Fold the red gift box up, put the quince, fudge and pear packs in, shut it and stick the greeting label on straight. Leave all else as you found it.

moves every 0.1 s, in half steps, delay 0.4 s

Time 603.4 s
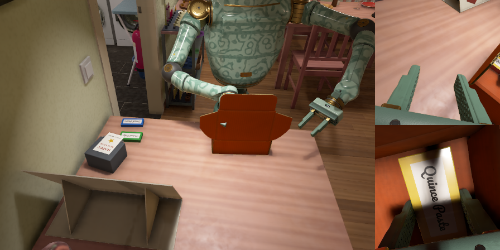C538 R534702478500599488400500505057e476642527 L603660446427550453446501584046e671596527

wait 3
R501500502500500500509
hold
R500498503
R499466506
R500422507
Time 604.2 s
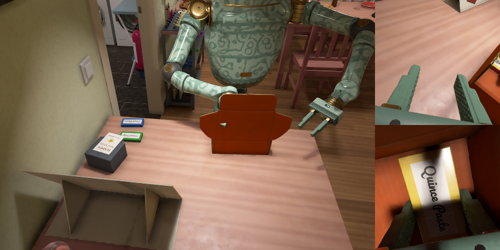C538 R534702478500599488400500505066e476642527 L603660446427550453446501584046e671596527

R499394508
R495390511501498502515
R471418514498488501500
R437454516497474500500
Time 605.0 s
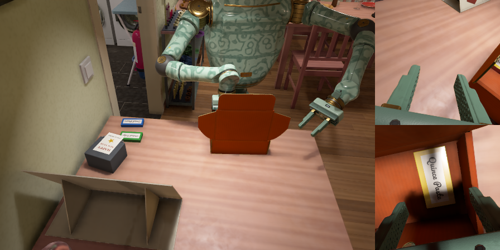C538 R528678481501599486400500495081e465631525 L603660445427550453446501584046e671596527

R405494512498460501500
R404496510498460501500
R403498508498462501500
R403496506498460501500
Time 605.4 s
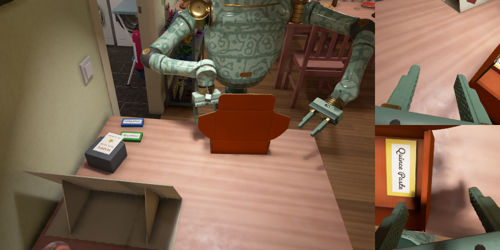C538 R509677485506599484406500467081e449626538 L603660446427550453447501584046e671596527

R401496502500460500500
R401498502500460500500
R401498502501460502500
R401498502500460503500
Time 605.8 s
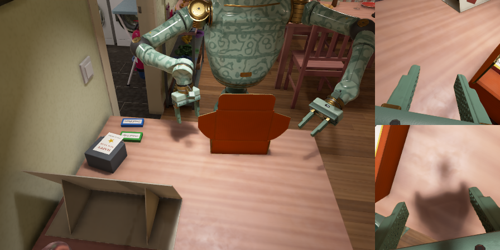C538 R489676486510598486419500442081e438619550 L603660446427550453446501584046e671596527

R399498504500460503500
R399496504498460501500
R399498504500458500500
R399498504501458502500
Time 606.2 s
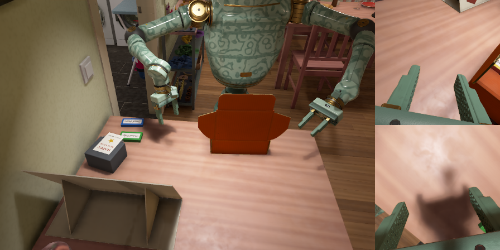C538 R468676487514598490438500421081e433611558 L603660446427550453446501584046e671596527

R399498504501460502500
R402498504500460503500
R414512503498466501500
R431536503500472503500
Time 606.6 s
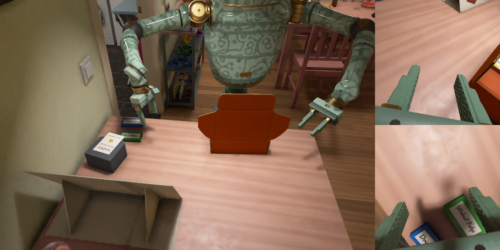C538 R447676487517598494464500407081e431608561 L603660446427550453446501584046e671596527

R457568502501482502500
R483594500
R497580500
R503538500
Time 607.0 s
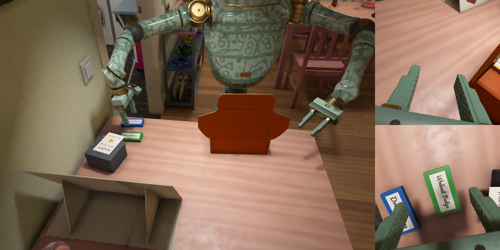C538 R429679488518598498487500401081e432611559 L603660446427550453446501584046e671596527

hold
hold
R502520499498500501490
R500542497
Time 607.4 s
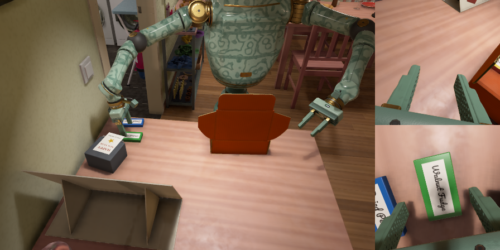C538 R427693488518598499491501400081e436618555 L603660445427550453446501584046e671596527

R500550497500500500500
R499542498
R500526500
R501510502
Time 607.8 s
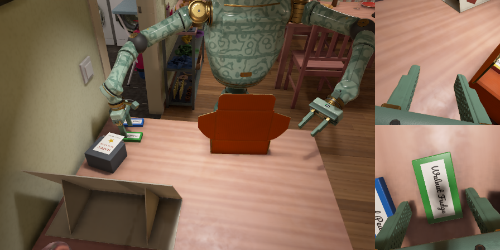C538 R427697487517598498491500400071e437621555 L603660446427550453446501584046e671596527

hold
R500500500500500500481
hold
hold
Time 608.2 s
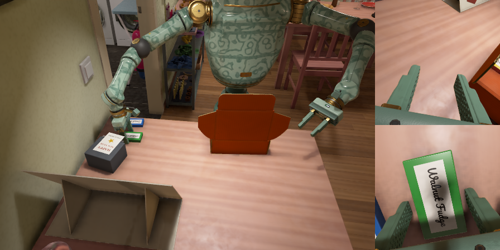C538 R427703487517598499491500400071e439624553 L603660446427550453446501584046e671596527

hold
hold
hold
R500452500
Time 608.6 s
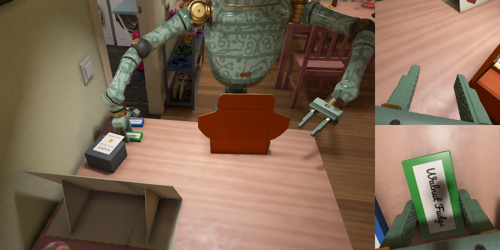C538 R427703487517598499491500400054e439624553 L603660446427550453446501584046e671596527

R503408500
R506388501498502501500
R516398501500506500500
R540426501500516500500
R566458499500526497500
R584482501500534497500
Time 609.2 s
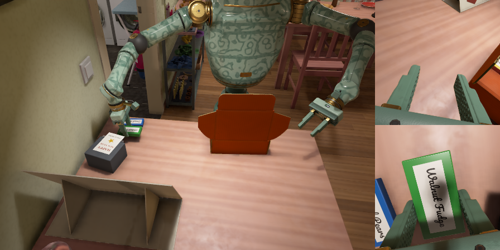C538 R428689487517599498490500400054e435616556 L603660446427550453446501584046e671596527

R593490499500538497500
R596494500500538500500
R598496499500538500500
R598496499499538498500
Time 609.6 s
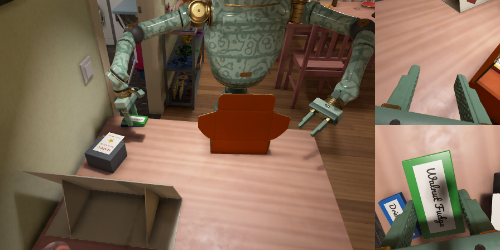C538 R439679487516599495474500404054e432610560 L603660446427550453446501584046e671596527

R598496499500540497500
R596496500500540497500
R596496500500538497500
R596496500499538498500
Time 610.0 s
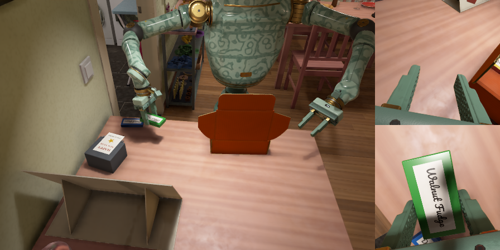C538 R459678486514599491448499414054e432610560 L603660446427550453446501584046e671596527

R596496500499540498500
R598496499500540497500
R598496499500538497500
R599496498500534497500
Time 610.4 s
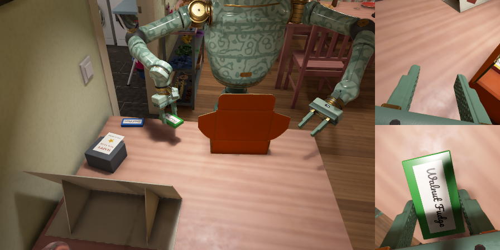C538 R479677486511599487427500432054e435616555 L603660446427550453446501584046e671596527

R603496495500532500500
R607498495502530499500
R610498492499530498500
R612498491499528498500
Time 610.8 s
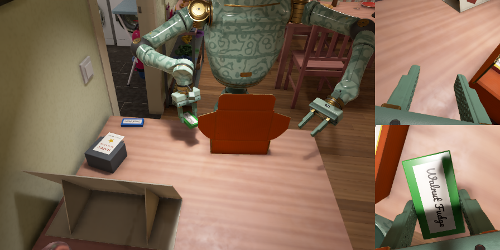C538 R500677486508598484411500454054e443624545 L603660445427550453446501584046e671596527

R612498491500526500500
R612500491502524499500
R613500490500524497500
R612498491499526498500
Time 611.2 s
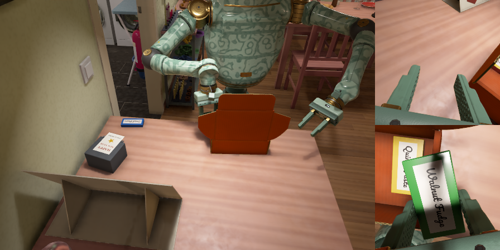C538 R522677484504598483403500474054e458630530 L603660445427550453446501584046e671596527

R610500492499526498500e607506460
R596516490500522500500e597514477
R575530491499516498500
R541524495499508498500
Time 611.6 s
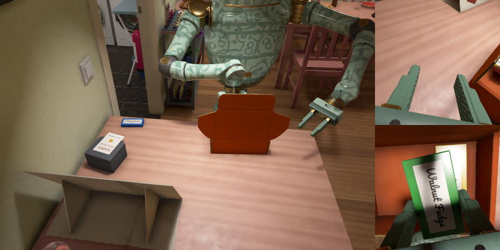C538 R546677481501599483400500491054e478631518 L603660445427550453446501584046e671596527

R512508499
hold
hold
hold
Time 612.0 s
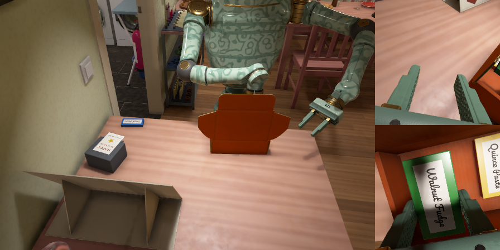C538 R562681480499598483400499503054e495634515 L603660445427550453446501584046e671596527

hold
R500538490500502500500
R502574482
R499588486
R500576493
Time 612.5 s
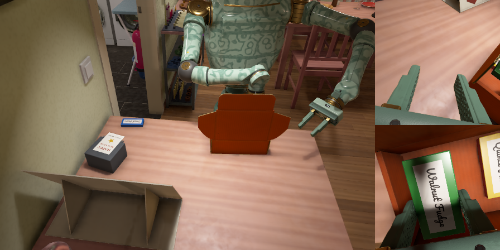C538 R562681479499598483400500503054e494634515 L603660445427550453446501584046e671596527

R500560500
R501542502
R500522503
hold
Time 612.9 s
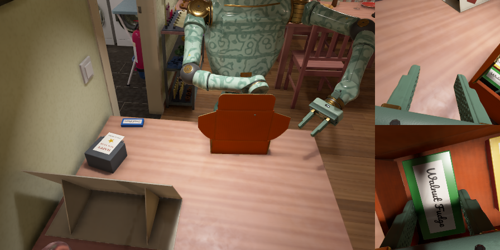C538 R562695477499599483400500504054e497641519 L603660445427550453446501584046e671596527

R498502501
hold
R500498500
hold
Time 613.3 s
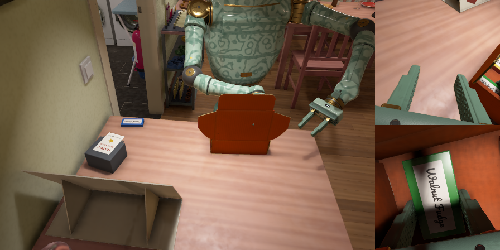C538 R562702477499598483400500504054e498643520 L603660446427550453446501584046e671596527

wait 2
R500500503500500500509
hold
R498496501
R500462503
R500420507
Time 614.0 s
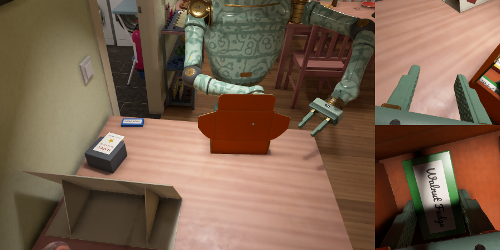C538 R562702477499598483400500504063e498643520 L603660446427550453446501584046e671596527

R498394511
R491392511500502500513
R459422512504510499500
R420460516509518499500
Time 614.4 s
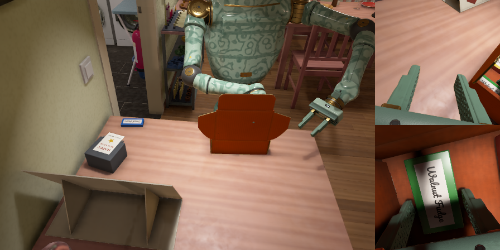C538 R562695477500598483400500504063e497640519 L603660445427550453446501584046e671596527

R391484517510524497500
R384492517510526497500
R382496518510526497500
R384496517510526497500
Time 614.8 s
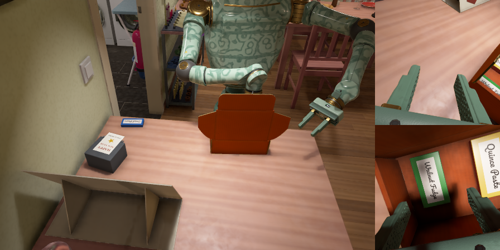C538 R554679480499599485401501511076e488633516 L603660445427550453446501584046e671596527

R382496518510526500500
R382496518509526499500e417478552
R386498520509528499500e425480557
R392498521509530499500e430478557
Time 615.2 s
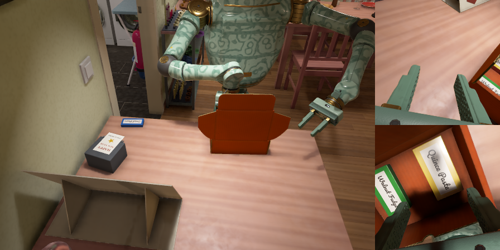C538 R530678483499600492404502528076e467629523 L603660446427550453446501584046e671596527

R400502522506532498500
R407506525504534499500
R411510530503536500500
R415512532500538500500
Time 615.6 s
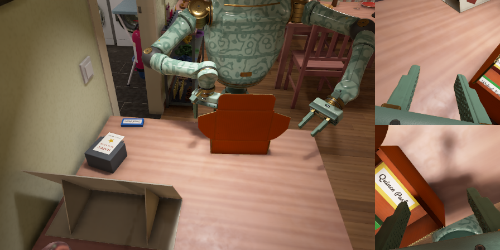C538 R506677487499600498412501547076e451625534 L603660446427550453446501584046e671596527

R420514533500538500500
R422512532500538500500
R420512533500540500500
R420514533500540500500
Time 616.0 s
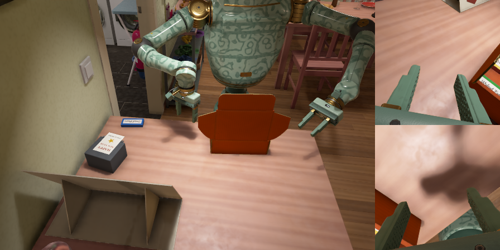C538 R488679493500600500427500568076e440619547 L603660446427550453447501584046e671596527

R420514533500538500500
R420512533500538500500
R420512533500540500500
R420512533500540500500
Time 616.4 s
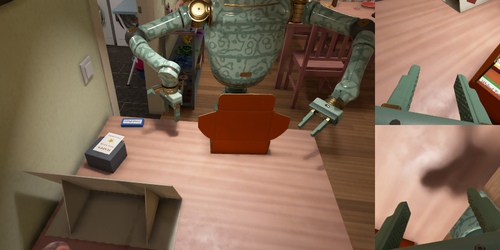C538 R471682499500600500449500586076e432610559 L603660446427550453447501584046e671596527

R420514533500538500500
R420514533500538500500
R432526529500534500500
R445542522500526500500
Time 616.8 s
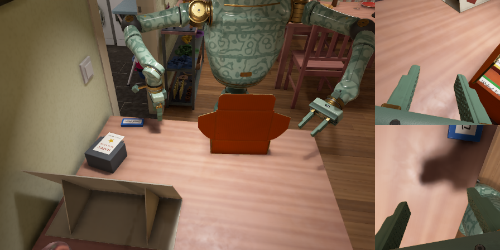C538 R455685506500600500476500597076e429601567 L603660446427550453446501584046e671596527

R466536515500516500500
hold
hold
hold
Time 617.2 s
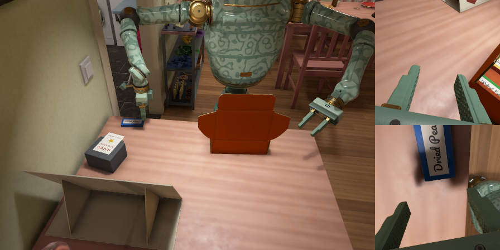C538 R441691512500600500500500600076e428596571 L603660446427550453446501584046e671596527

R498522501
R496544501500502500500
R496550501
R497540500
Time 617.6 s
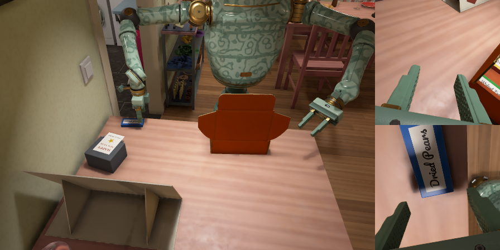C538 R439693513500600500503500600076e428596571 L603660446427550453446501584046e671596527

R501522502
hold
hold
R500498500500500500471
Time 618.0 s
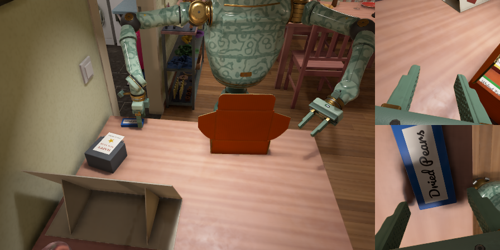C538 R438702513500600500504500600076e429602569 L603660445427550453446501584046e671596527

R500500500
hold
hold
hold
